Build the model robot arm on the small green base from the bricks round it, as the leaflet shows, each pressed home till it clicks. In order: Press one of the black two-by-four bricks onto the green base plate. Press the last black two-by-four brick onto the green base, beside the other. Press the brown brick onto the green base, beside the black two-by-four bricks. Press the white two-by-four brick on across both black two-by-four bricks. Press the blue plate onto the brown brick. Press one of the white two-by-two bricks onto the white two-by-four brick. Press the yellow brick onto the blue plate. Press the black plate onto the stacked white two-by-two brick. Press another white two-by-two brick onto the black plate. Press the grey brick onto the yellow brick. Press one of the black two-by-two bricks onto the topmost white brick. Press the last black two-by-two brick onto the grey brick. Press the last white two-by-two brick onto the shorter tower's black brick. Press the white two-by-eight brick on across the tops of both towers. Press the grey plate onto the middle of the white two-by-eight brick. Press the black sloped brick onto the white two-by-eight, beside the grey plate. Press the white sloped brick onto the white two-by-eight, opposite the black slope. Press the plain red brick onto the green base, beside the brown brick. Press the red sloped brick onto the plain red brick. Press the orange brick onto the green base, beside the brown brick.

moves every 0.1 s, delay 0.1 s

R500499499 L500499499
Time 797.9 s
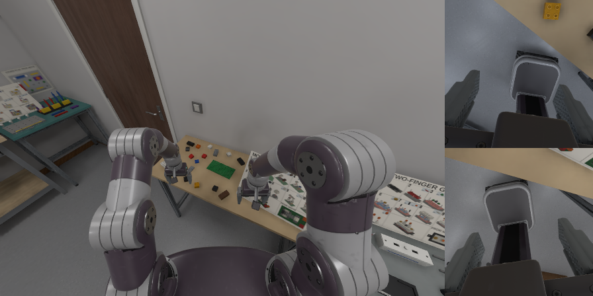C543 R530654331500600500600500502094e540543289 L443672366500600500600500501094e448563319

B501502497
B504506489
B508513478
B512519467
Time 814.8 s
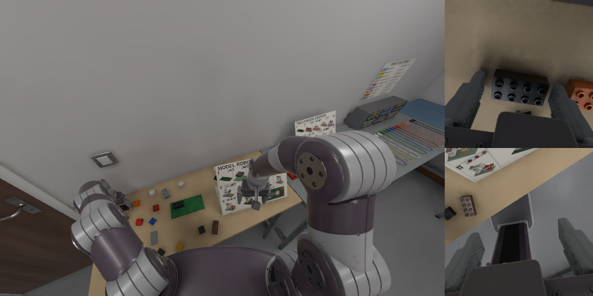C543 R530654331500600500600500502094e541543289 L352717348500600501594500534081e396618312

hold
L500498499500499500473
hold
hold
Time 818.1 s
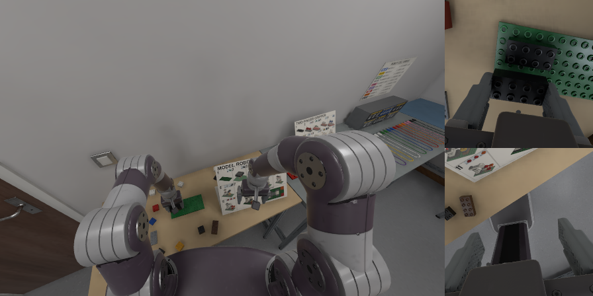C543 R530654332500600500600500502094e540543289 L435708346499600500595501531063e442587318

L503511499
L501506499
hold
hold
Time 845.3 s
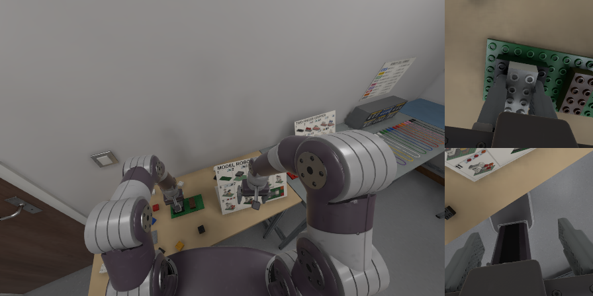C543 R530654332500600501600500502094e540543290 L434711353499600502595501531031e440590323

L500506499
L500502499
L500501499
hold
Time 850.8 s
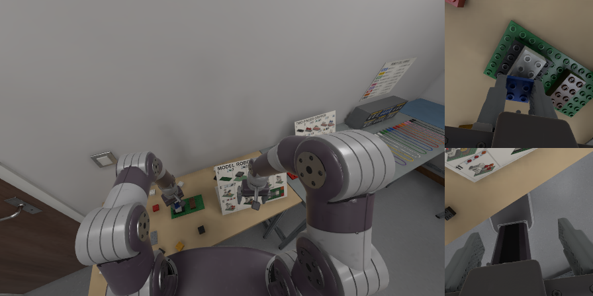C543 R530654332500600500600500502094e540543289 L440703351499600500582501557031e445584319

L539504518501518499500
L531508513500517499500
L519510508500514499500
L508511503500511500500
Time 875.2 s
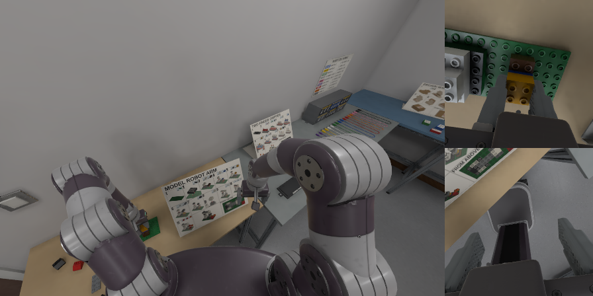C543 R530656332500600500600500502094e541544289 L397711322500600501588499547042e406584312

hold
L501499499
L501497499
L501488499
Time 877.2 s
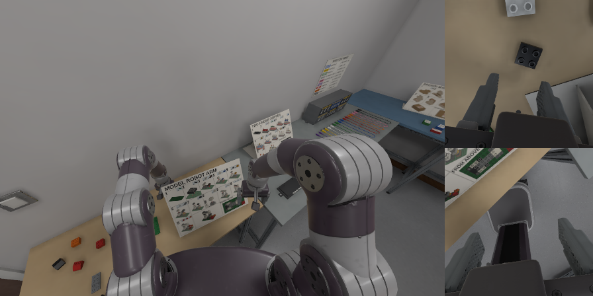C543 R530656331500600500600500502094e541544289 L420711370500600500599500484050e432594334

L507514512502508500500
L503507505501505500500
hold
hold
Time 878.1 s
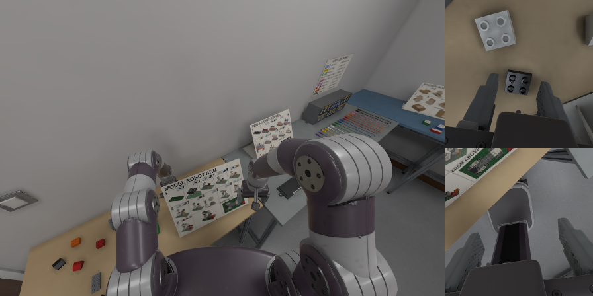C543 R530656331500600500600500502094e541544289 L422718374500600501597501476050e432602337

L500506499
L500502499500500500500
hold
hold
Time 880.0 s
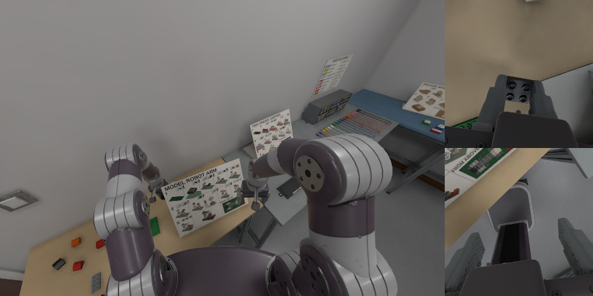C543 R530656331500600500600500502094e541544289 L410703358500600502600500492031e423582325

L469487454499486500500
L468489453499485500500
L468491453499485500500
L468493453499486500500
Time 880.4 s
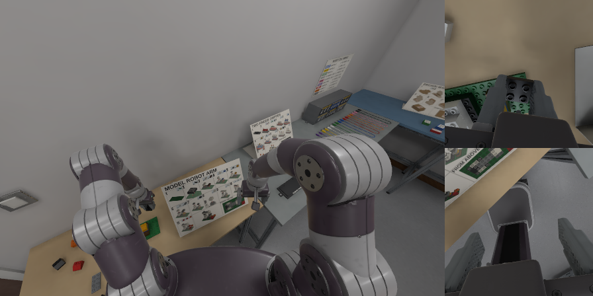C543 R530656332500600500600500502094e541544289 L397698339500600502599499513031e413576313

L468495453499486500500
L468497454499486500500
L472500459499485501500
L478503467499486501500
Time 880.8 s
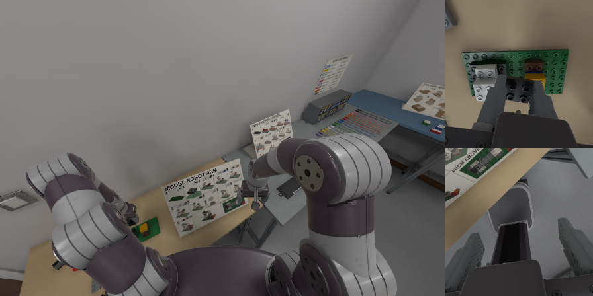C543 R530656332500600500600500502094e541544289 L384697320501600502595499533031e403574302

L487507479499489501500
L494509490499492500500
L498508496500495500500
L500505499
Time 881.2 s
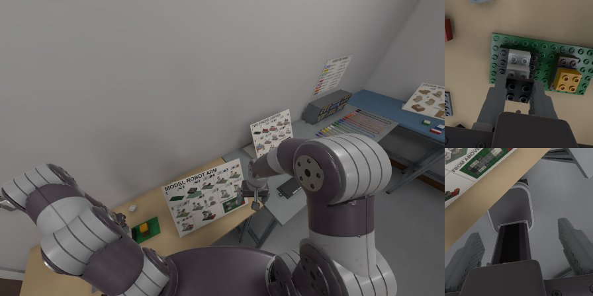C543 R530656332500600500600500502094e541544289 L379700312501600501589499546031e399577299

hold
hold
L501499499
hold
hold
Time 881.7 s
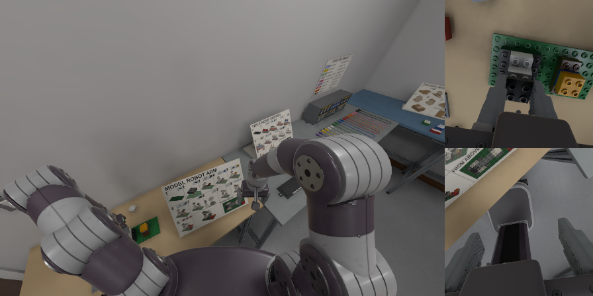C543 R530656332500600500600500502094e541544289 L379701312500600501588499547031e399578299

L501502499499500501500
L501505499
L502505499
L502503499
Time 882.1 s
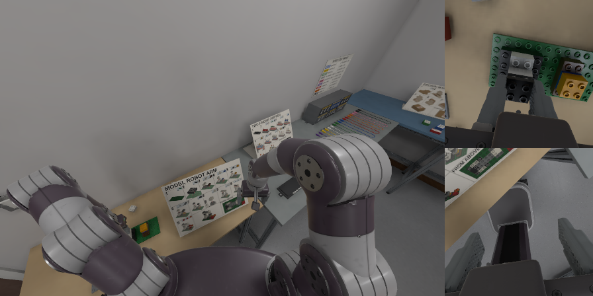C543 R530656332500600500600500502094e541544289 L379703312500600500588500547031e398579300

L501501499
L499500499
L500500498
L500500497
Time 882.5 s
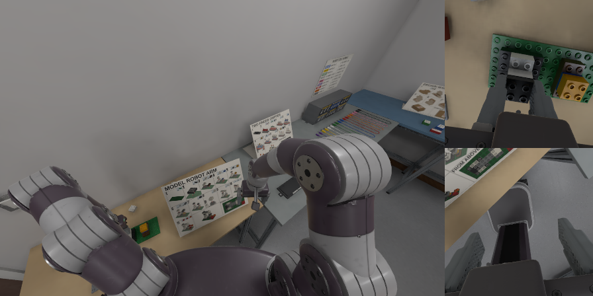C543 R530656332500600500600500502094e541544289 L379704312500600500588500547031e398579300

L502499498
L503499500
L502504501
L501509500
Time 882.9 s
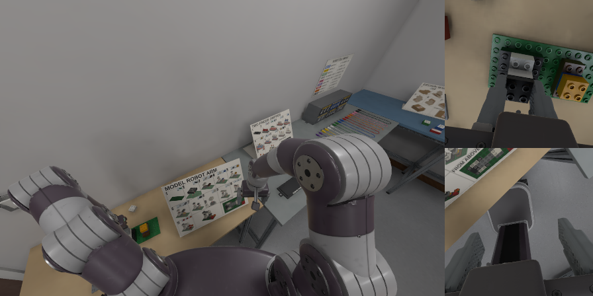C543 R530656332500600500600500502094e541544289 L379704312499600500588500547031e398580300

L500509499
hold
L500503499
L500500499
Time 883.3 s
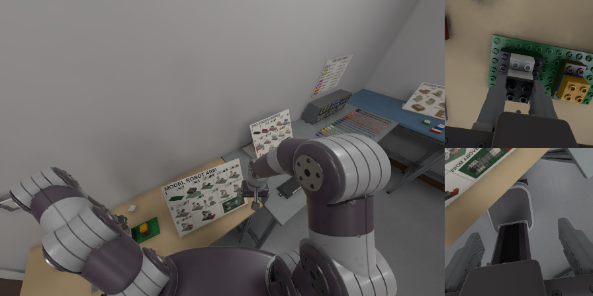C543 R530656332500600500600500502094e540544290 L378705312499600501588500547031e396580300

hold
hold
hold
L501500499500500500519
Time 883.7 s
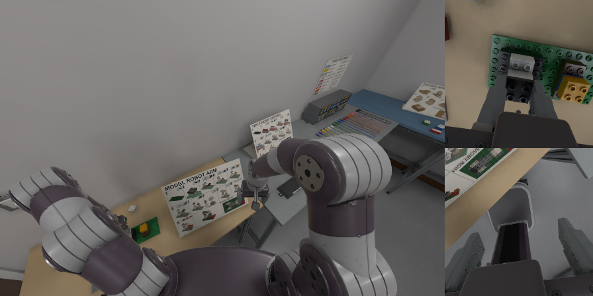C543 R530656332500600500600500502094e541544289 L379704312499600501588500547031e397580300

hold
hold
hold
L502497500
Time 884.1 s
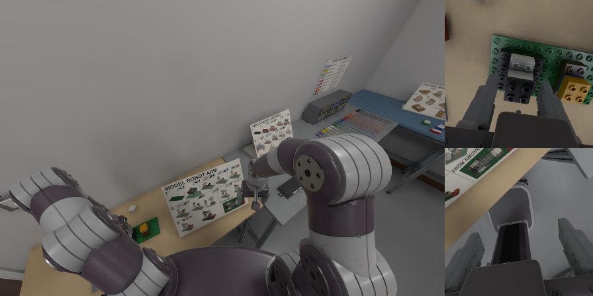C543 R530656332500600500600500502094e541544289 L379705312500600500588500547050e398580300

L502489499
L501481500
L499481506500503500500
L497486513500508500500
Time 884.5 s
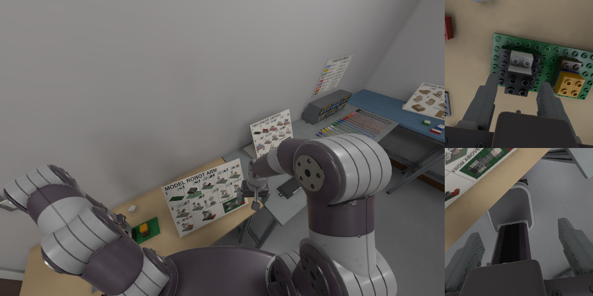C543 R530656332500600500600500502094e541544289 L379700312499600501588500547050e399577299

L493494525500513500500
L490501535500516500500
L487507541500518500500
L487510543501519500500
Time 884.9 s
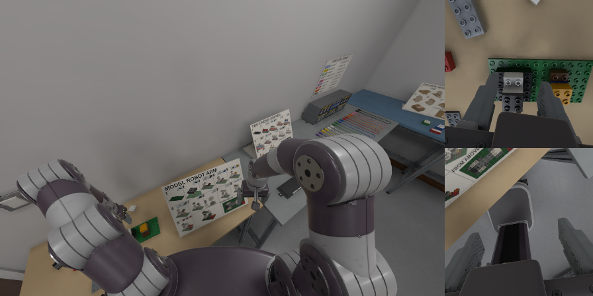C543 R530656332500600500600500502094e541544289 L374699326500600500597500525050e401579306

L488513543501519500500
L488515541501518500500
L489519537501518501500
L491520532501518501500
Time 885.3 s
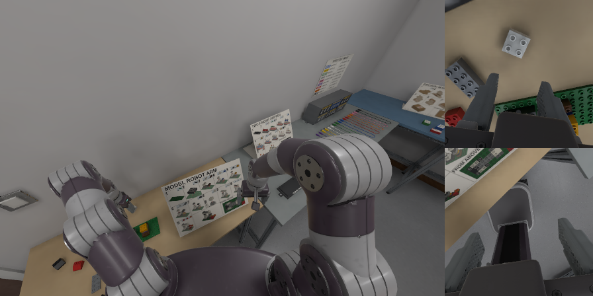C543 R530656332500600500600500502094e541544289 L369706343500600500600500498050e400592314

L494518522501515501500
L497514511501510501500
L499508504502506501500
L500502500501502500500
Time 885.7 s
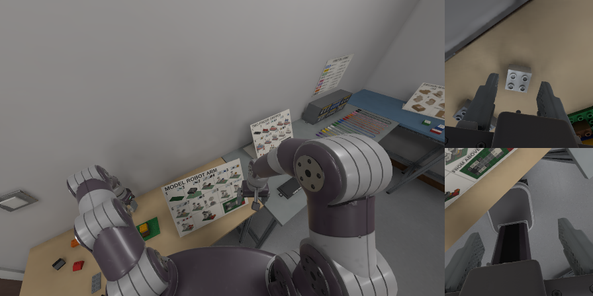C543 R530656331500600500600500502094e541544289 L367712350500600500598500482050e399601318

hold
L501499499
L501500499
L501504499
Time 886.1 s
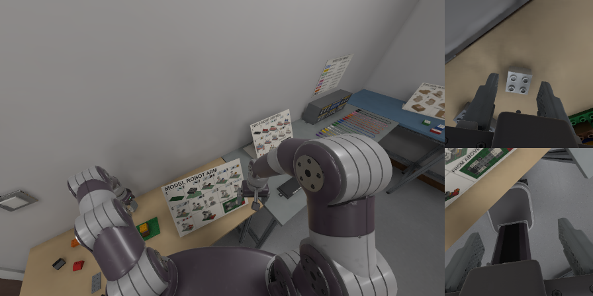C543 R530656332500600500600500502094e541544289 L367713350500600500598500482050e399601318

L501509498
L501511498
L500511498
L500507499
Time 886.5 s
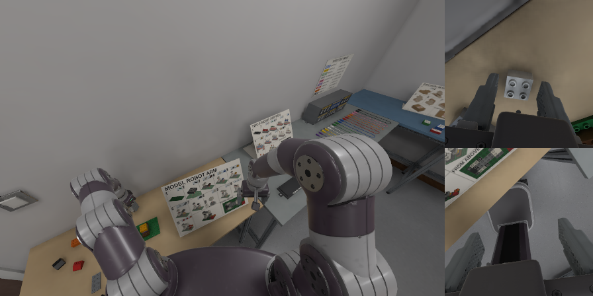C543 R530656331500600500600500502094e541544289 L367717349500600500598500482050e398605318

L501504499
hold
hold
L501498499501500500472
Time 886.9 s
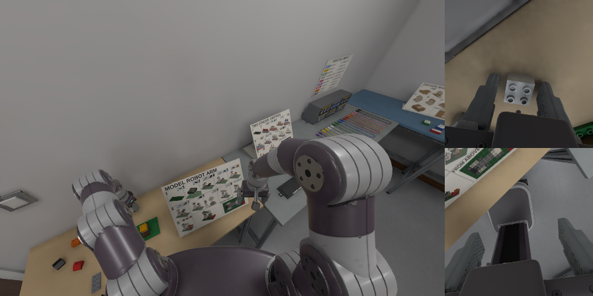C543 R530656331500600500600500502094e541544289 L367719349500600500598500482050e398606318

hold
hold
hold
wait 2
L501488498
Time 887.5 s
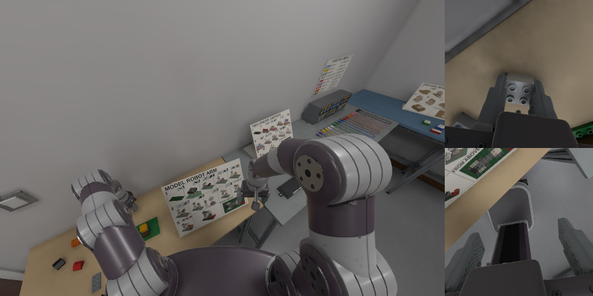C543 R530656331500600500600500502094e541544289 L367718349500600501598500482031e398606318

L502476495500498500500
L506467483499492500500
L511465470499485500500
L514467458499481500500
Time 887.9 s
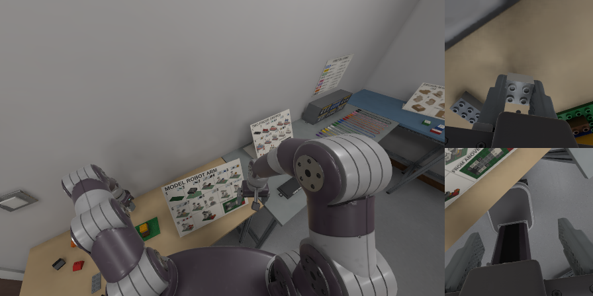C543 R530656331500600500600500502094e541544289 L369707343499600501600501493031e400592314

L516472452499480499500
L517477448499480499500
L517482447499480499500
L516487452499480499500
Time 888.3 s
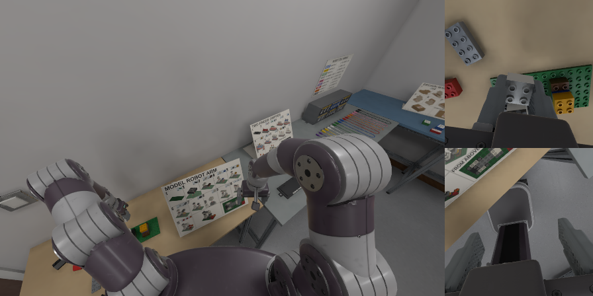C543 R530656332500600500600500502094e541544289 L375697323499600502598501522031e401577303

L514492460499480499500
L509500474499483500500
L505506486499487500500
L503507494499493500500
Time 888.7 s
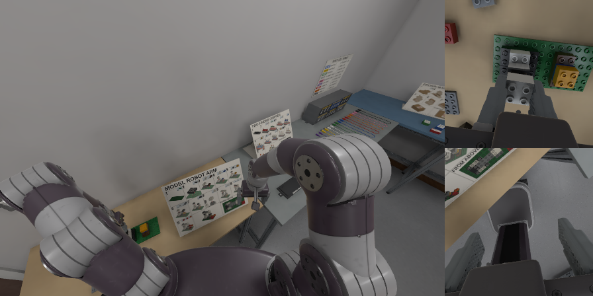C543 R530656332500600500600500502094e541544290 L379697312499600501590500545031e401574298

L501505498
hold
hold
hold
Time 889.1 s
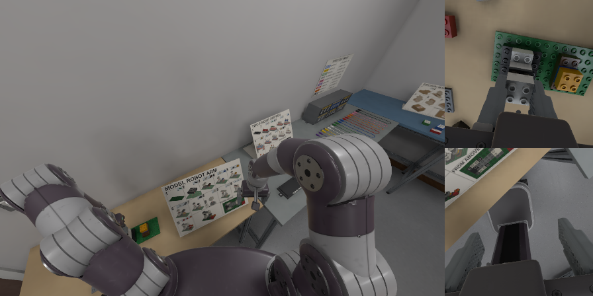C543 R530656332500600500600500502094e541544289 L379698312499600500589501546031e400575298

L501501499500499499500
L501504500
L501505501
L502503501
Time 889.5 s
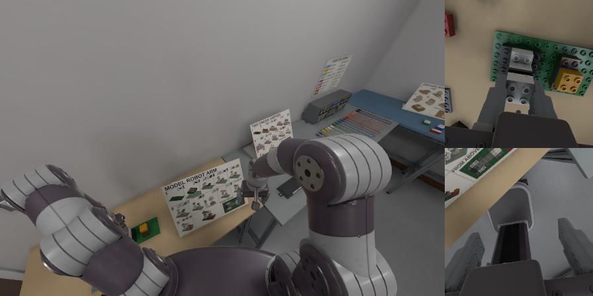C543 R530656332500600500600500502094e541544289 L379700312500600500588500547031e400576298

L501501500
L499500499
L499500497
L501500497
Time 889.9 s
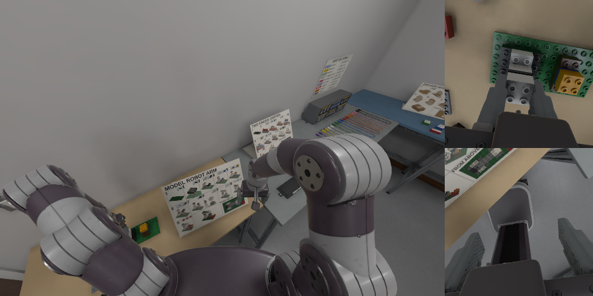C543 R530656332500600500600500502094e541544289 L378700312500600500588500547031e399577298

L502499498
L503499500
L502504501
L501509500
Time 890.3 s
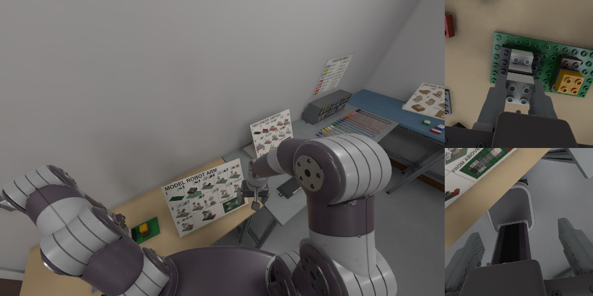C543 R530656332500600500600500502094e541544289 L379700312500600500588500547031e400576298

L501509499
hold
L501504499
L501501499
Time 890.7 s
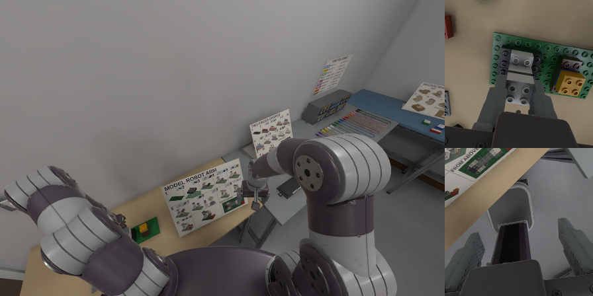C543 R530656332500600500600500502094e540544290 L378701312500600500588500547031e398578299

L501500499
hold
hold
L501500500500500500519
hold
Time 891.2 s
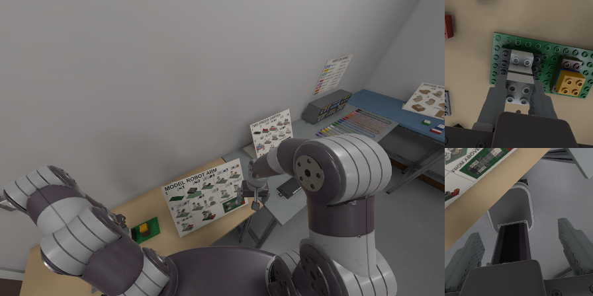C543 R530656332500600500600500502094e541544289 L379701312500600500588500547031e399577299

hold
hold
L501497499
L501489499
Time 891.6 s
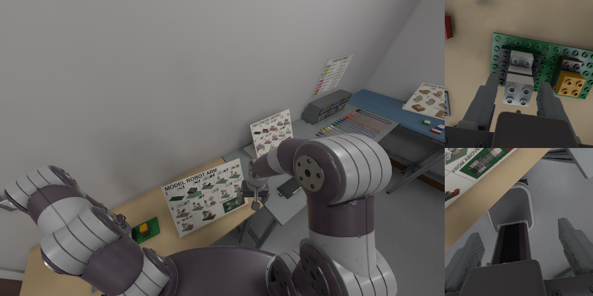C543 R530656332500600500600500502094e541544289 L379701312500600500588500547050e399577299

L500480499
L497475501500499500500
L492475504500497500500
L482485511500494500500
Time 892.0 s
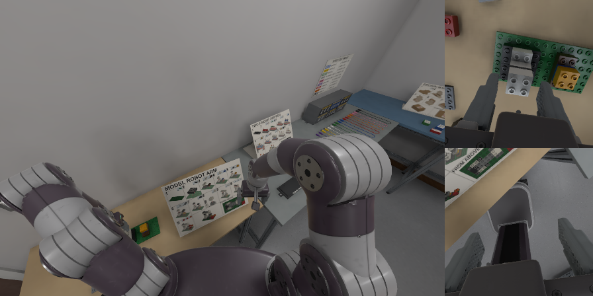C543 R530656332500600500600500502094e541544289 L378693312500600500588500548050e402571297

L473498517500492500500
L467512521500491499500
L464521523500491500500
L465527522501492501500
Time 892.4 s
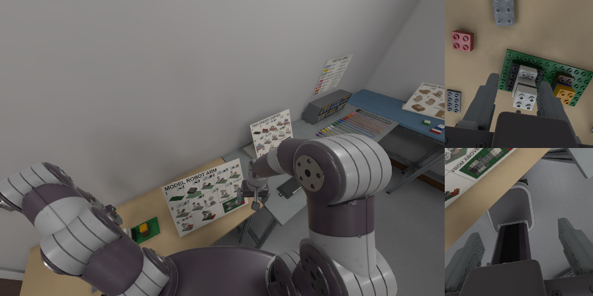C543 R530656332500600500600500502094e541544289 L366694320501600500582499558050e396579300

L467529521501492501500
L472530518501491501500
L478528514501492501500
L486522509501494501500
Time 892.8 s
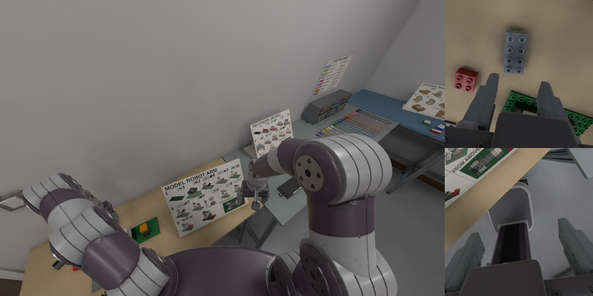C543 R530656332500600500600500502094e541544289 L353707328501600500574499568050e390596304

L492515505501495501500
L497508502
hold
L501499499
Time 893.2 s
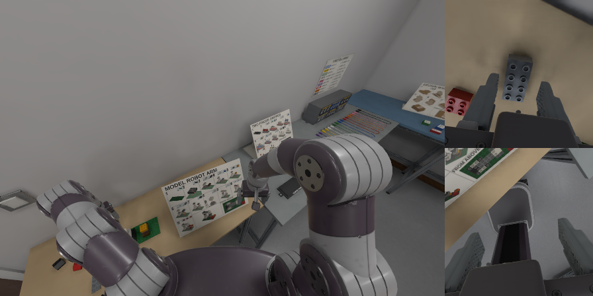C543 R530656332500600500600500502094e541544289 L350713330501600500570499572050e388602305

hold
L501500499
L501504498
L500508496
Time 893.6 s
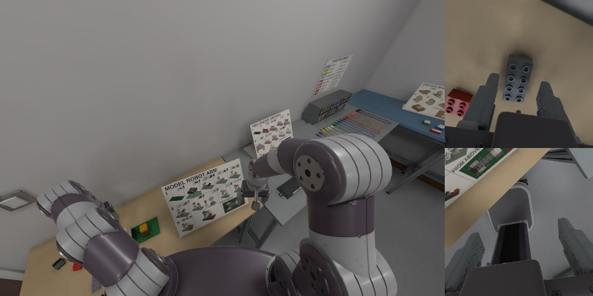C543 R530656332500600500600500502094e541544289 L350713330500600501570499572050e388602305

L500511496
L501511498500500501500
L501507499
L501503500
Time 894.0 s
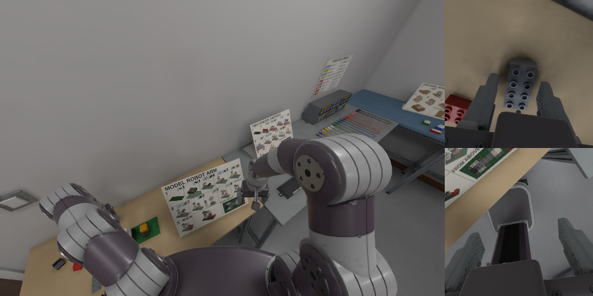C543 R530656332500600500600500502094e541544289 L350718329500600501570500572050e388606305

hold
L501499499
L501499499500500500473
hold
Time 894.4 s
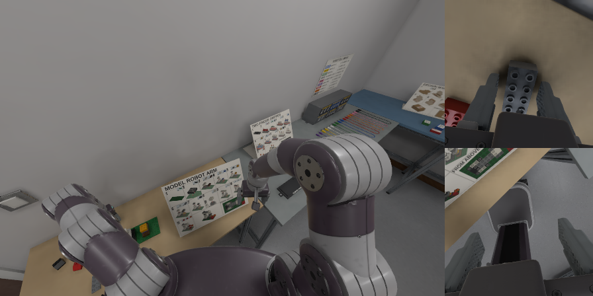C543 R530656332500600500600500502094e541544289 L349718329500600501570500572050e388607305

hold
hold
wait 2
L503489501
L506479503
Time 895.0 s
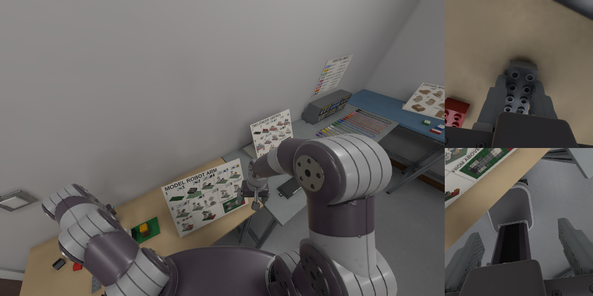C543 R530656332500600500600500502094e541544289 L350717329500600500570500572031e388605305

L518472506500501500500
L532470507500503500500
L545472504500506499500
L552476500500508499500
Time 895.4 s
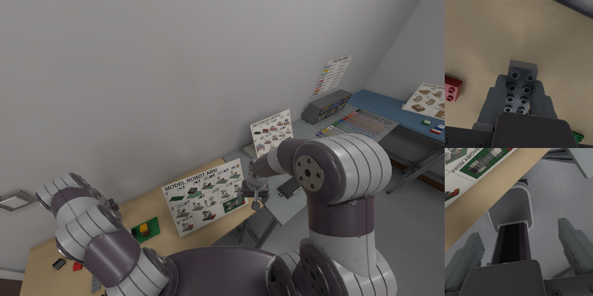C543 R530656332500600500600500502094e541544289 L361706332499600501573500568031e395591307

L554481496500508499500
L555485493499508499500
L556489488499509499500
Re500501500 L553492483500509499500e521478503
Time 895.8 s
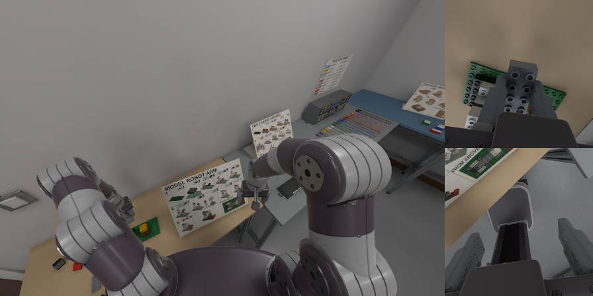C543 R530656332500600500600500502094e541544289 L383699330499600501581501559031e406578309

L543497478500509499500
L530502475500508499500
L516507481500507499500
L506509489500505499500
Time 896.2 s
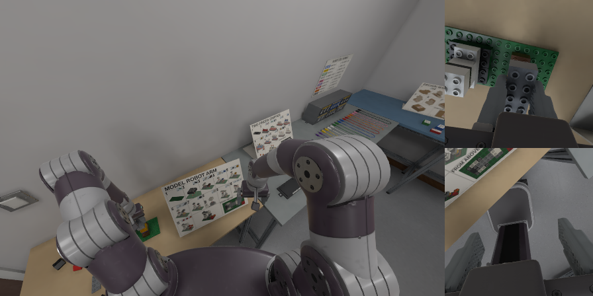C543 R530656332500600500600500502094e540545289 L396700323500600501587500549031e409575308

L501508495
L500505498
L501502499
hold
